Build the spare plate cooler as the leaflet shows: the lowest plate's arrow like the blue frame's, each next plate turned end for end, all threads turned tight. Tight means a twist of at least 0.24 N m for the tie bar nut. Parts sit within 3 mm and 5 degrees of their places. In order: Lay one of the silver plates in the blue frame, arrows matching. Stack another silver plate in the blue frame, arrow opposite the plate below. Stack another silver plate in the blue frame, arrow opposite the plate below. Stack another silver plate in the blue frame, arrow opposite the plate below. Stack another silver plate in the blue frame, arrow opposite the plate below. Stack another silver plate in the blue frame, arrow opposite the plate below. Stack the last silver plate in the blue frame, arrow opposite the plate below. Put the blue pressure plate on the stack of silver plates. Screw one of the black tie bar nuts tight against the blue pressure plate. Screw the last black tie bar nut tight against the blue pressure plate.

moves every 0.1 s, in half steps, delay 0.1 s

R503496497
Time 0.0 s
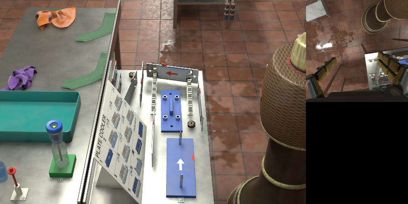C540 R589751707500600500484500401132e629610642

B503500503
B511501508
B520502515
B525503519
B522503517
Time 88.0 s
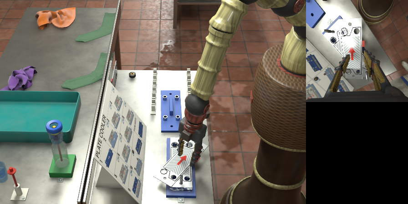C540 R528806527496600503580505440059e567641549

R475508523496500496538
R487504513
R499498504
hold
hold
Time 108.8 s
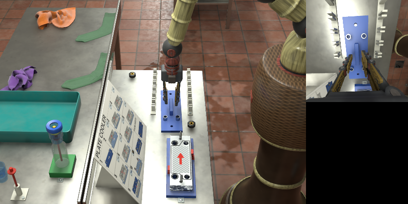C540 R517813616500600500600500498032e551646611

R503530500
R501510501
hold
R504496501
hold
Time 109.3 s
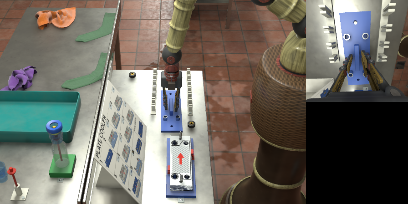C540 R517819615500600500600500498026e549649611

hold
R501498501
hold
hold
R501468501
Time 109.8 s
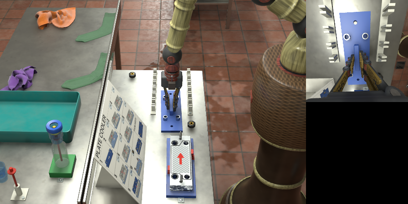C540 R517819615500600500600500498016e549649611

R501432499
R500386483
R505360460
R509372422
R512404388
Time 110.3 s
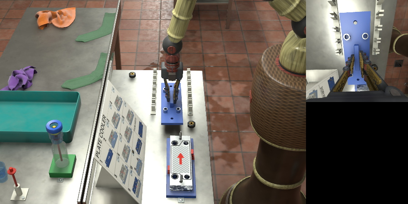C540 R518798610500600500600500498016e561630604

R511446363500500500500
R507472353500502500500
R510488350
R513492350
R514492351499500501500
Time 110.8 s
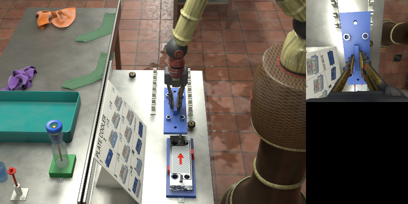C540 R520790576500600501600500497016e567626581

R514492351499502501500
R513494350
R511496354
R509502380
R508508415
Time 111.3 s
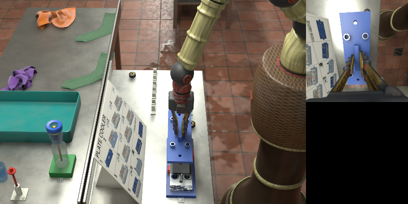C540 R523790539500600502600500496016e571630559

R504504456
R501498484
hold
hold
hold
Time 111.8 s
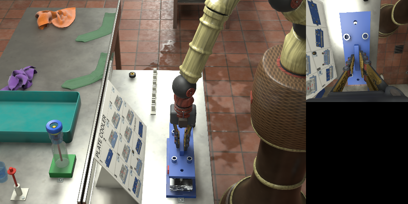C540 R523793530500600501600500496016e571632556

hold
hold
R503502500499500501500
R503512500497500500500
R504520501
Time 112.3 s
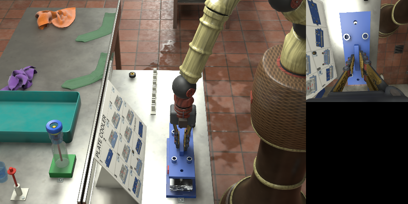C540 R523794530499600500600501496016e570634555

R500518500
R501524501
R501530501
R503528503
R501526501500500500514
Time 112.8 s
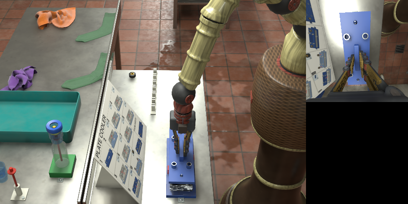C540 R523803530500600500600500496016e566640553

R503512503
R504502501
R504496501
hold
hold
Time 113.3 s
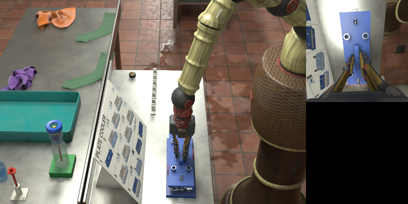C540 R523806530500600500600500496022e565642553

hold
hold
hold
hold
R501468507500500500514
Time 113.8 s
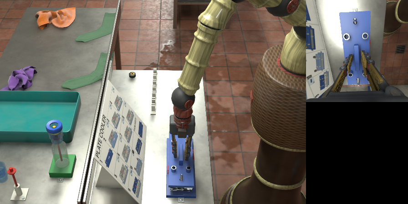C540 R523806530500600500600500496030e564642553

R499438516
R485412544
R477412578
R463438612
R456472628500502500500
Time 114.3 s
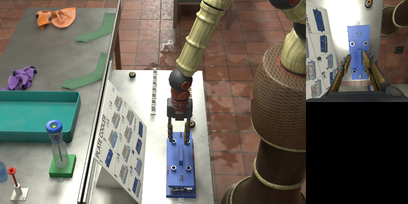C540 R519789543500600499600500496044e569629565

R453504636
R452514635501502501500
R455520638501502501500
R455520638
R456520639501502501500
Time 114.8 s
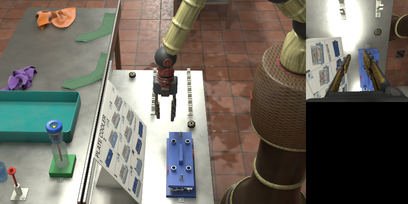C540 R507792577500600499600500494044e560632586

R455520638
R455520638503502500500
R455522638503504500500
R452522638
R455522638
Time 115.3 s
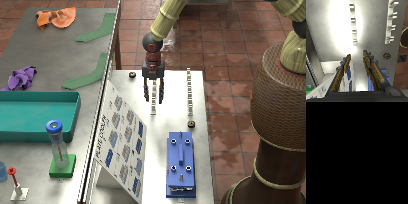C540 R495798611501600499600499492044e554641607

R453520639501502501500
R455520638
R453520639503502503500
R455522638503502503500
R453522636
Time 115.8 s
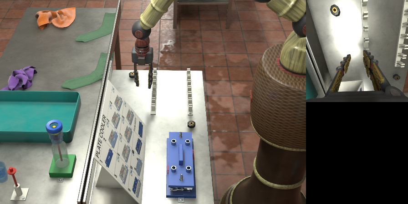C540 R483804645500600500600500491044e550654626

R453522636501502501500
R452522635
R456524628501502501500
R466524604
R475524574
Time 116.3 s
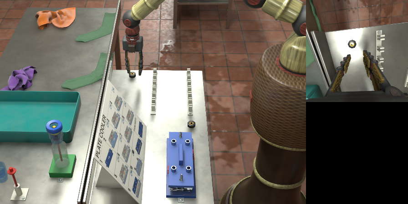C540 R472810678501600499599499489044e548674644

R486516537
R494506511
hold
R503496497
hold
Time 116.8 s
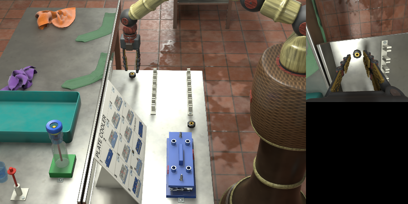C540 R470812683500600500599500489044e547680646

hold
hold
hold
hold
R503496494
R503496491
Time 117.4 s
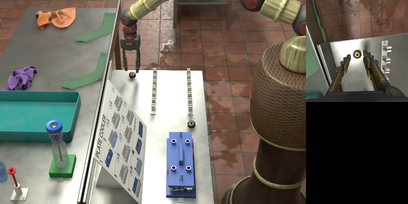C540 R470813683500600500599500489044e547680646

hold
hold
hold
R504510499
R504524499
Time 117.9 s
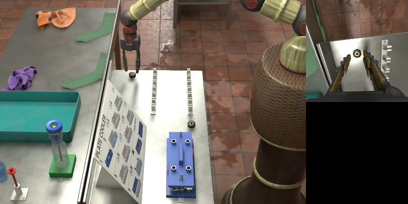C540 R470813682500600500599500489044e547680646

R506536497
R501532499501500501478
R503522497
hold
hold
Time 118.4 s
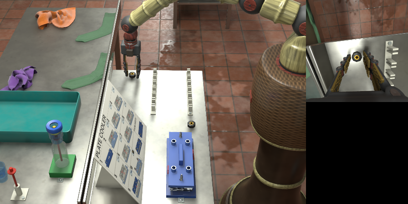C540 R471821682500600500599500489044e546685646

R503496497
hold
hold
hold
hold
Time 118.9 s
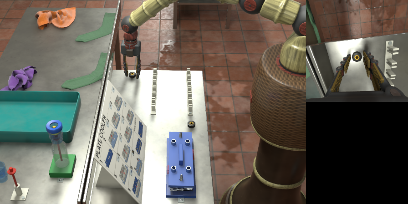C540 R471821682500600500599500489040e546686646

hold
hold
R510476482
R519458460500498500500
R533446423500488500500
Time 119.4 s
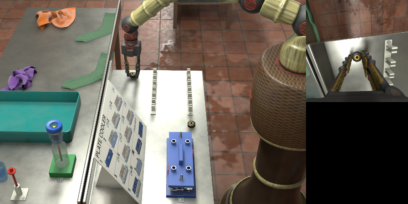C540 R472817679499600501599501490033e547680644

R548452393499478499500
R555460375500462500500
R558468372499450499500
R560474374500442497500
R557474374499438499500
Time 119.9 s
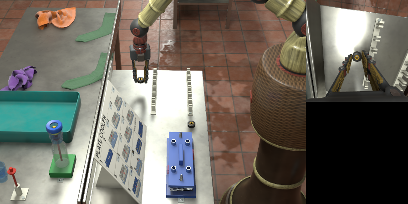C540 R485809650499600501597501523033e549657629

R557474374499436499500
R558476372499436499500
R558476372499436499500
R558474372499436499500
R557474374499436499500
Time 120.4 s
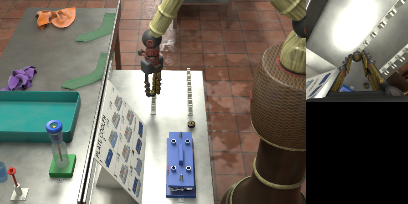C540 R498803618499600501570500571033e554644611

R557474374499436499500
R557476374499436499500
R555476375499436499500
R557476376499438499500
R557476376499442499500
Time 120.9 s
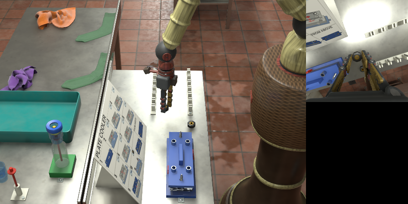C540 R512798586499600501523499597033e560635590

R557476376499452499500
R554478382499464499500
R546490402499480499500
R533498429497492500500
R519504463
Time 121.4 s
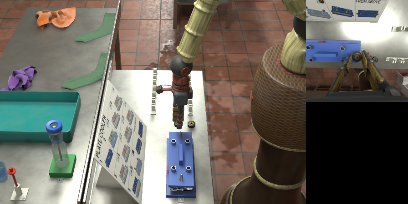C540 R524795559499600501496499600033e568631573

hold
R500498500499500499500
hold
hold
hold
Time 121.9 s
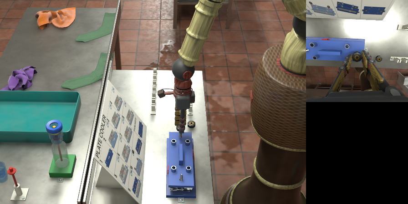C540 R524795558500600500496500600033e568631572

hold
hold
hold
R501498507
R503498508
hold
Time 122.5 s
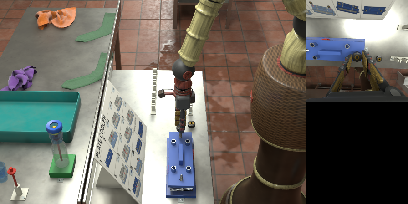C540 R524795558500600500496500600033e568631572

hold
R501496501
hold
R501498501
R501508501
R503518500
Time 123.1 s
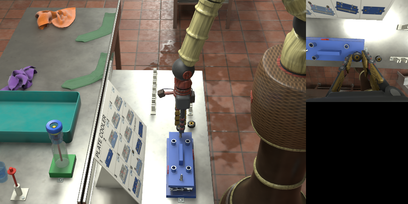C540 R524796558500600500496500600033e567632572

R504526501
R503526500
R503526503
R503524503499508501500
R503514503499548501500
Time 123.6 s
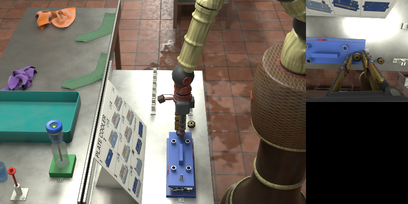C540 R524804558500600500497500600033e563637571

R501502501501594501500
R503500500500622500500
R503500500500628500500
R503500500500628500500
R501500501500628500500
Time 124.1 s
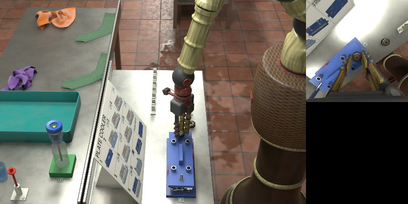C540 R524804558500600500580500561033e563638571

R501500501500630500500
R500500500500630500500
R500500500500628500500
R500500500499628501500
R500500500499628501500
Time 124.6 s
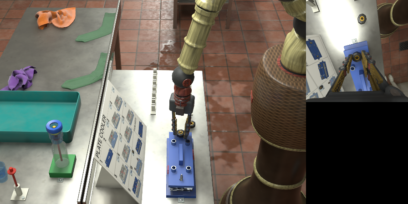C540 R524804558500600500590500456033e563638571

R501500501500630500500
R501500501499630501500
R500500503499628501500
R500500503499628501500
R500500503500630500500
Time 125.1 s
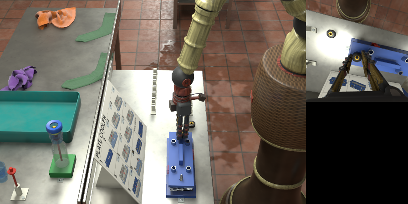C540 R524804558500600500502500400033e564638571

R500500503500630500500
R501500501500628503500
R501500501500628503500
R503500503500628503500
R503500503500630500500
